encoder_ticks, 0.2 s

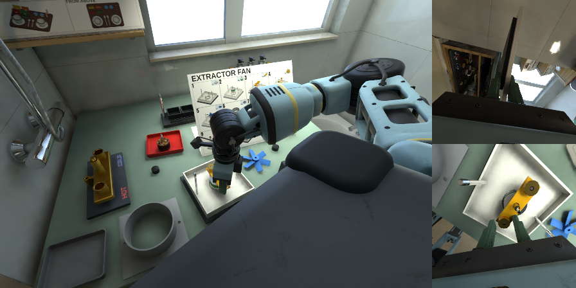R joints 101 64 -109 126 -101 75 -157, 346 -288 68, 0 0 -100, 64 -77 0, 36. L joints 45 86 -124 109 -115 -79 -110, 211 388 24, 87 -50 0, 0 1 100, 16. Torso joints 507. Base. Head -39 43. Camera 92 -52 556, 57 -46 -69, -63 -78 0
3196,2775,809,3478,903,2902,267,36,2562,3023,636,3291,738,1149,800,16,507,0,0,2048,1606,2541

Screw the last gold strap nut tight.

3195,2775,810,3477,903,2903,256,36,2562,3021,636,3289,737,1145,799,0,507,0,0,2048,1606,2541
